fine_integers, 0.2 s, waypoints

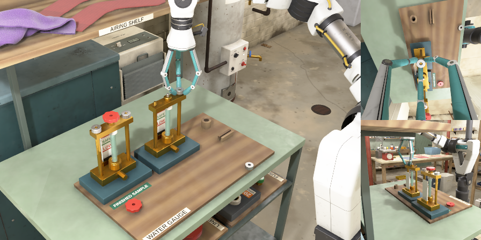R 581 -2 228, 0 0 -100, -80 60 0, 20, tips 0 -16 199, 14 9 199, -15 8 199. Base. Camera -220 805 889, 58 -59 -56, -70 -71 2
58133,-247,22779,-13950,28105,-11,2022,0,-1603,19882,1404,856,19914,-1516,781,19898,0,0,0

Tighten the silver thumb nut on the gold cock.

58025,-216,22971,-4042,31128,-13,573,0,-803,19682,204,356,19514,-416,181,19498,2,-9,1
